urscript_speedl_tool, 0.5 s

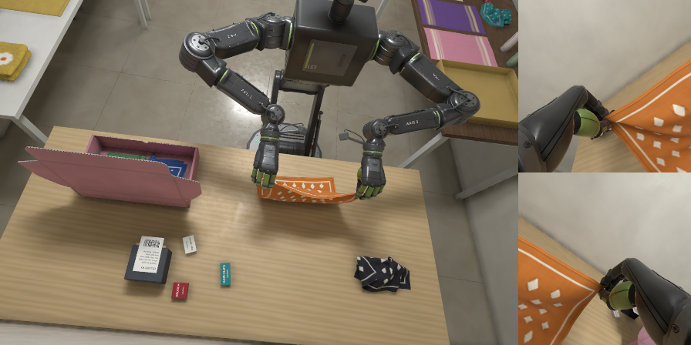R 112 862 364, -5 90 -44, -8 -44 -89, 0, tips 15 46 122, 21 55 125, 4 54 124, -13 52 121, -28 53 109. L 421 864 337, -3 90 -43, 8 43 90, 0, tips 12 -38 125, 20 -49 125, 4 -48 126, -13 -47 122, -28 -49 109. Base. Camera 1082, 9 90 42, 100 -10 0

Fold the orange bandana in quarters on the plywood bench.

speedl(in_tool([0.001, 0.062, 0.099, -0.18, -0.01, 0.00]), a=5) # right
rq_move(255) # right
set_thumb([0.000, 0.000, 0.000]) # right
set_index([0.000, 0.000, 0.000]) # right
set_middle([0.000, 0.000, 0.000]) # right
set_ring([0.000, 0.000, 0.000]) # right
set_little([0.000, 0.000, 0.000]) # right
speedl(in_tool([0.002, -0.065, 0.098, 0.17, 0.01, 0.00]), a=5) # left
rq_move(255) # left
set_thumb([0.000, 0.000, 0.000]) # left
set_index([0.000, 0.000, 0.000]) # left
set_middle([0.000, 0.000, 0.000]) # left
set_ring([0.000, 0.000, 0.000]) # left
set_little([0.000, 0.000, 0.000]) # left
set_base([0.000, 0.000, 0.000])
